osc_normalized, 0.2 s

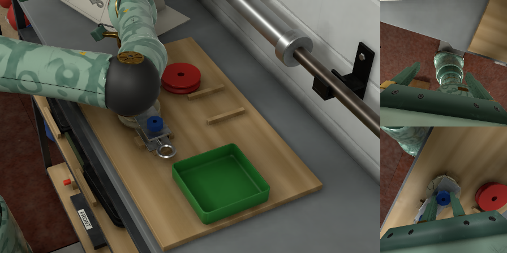R 446 -198 72, 3 2 -100, 70 71 3, 31. L 316 146 202, 0 0 -100, 0 -100 0, 110. Camera 14 -1127 909, 38 64 -67, 86 -50 2

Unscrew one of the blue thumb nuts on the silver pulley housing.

[-0.006, 0.001, 0.003, -0.026, -0.010, 0.720, 0.99, 0.000, 0.000, 0.000, 0.000, 0.000, 0.000, -1.00]
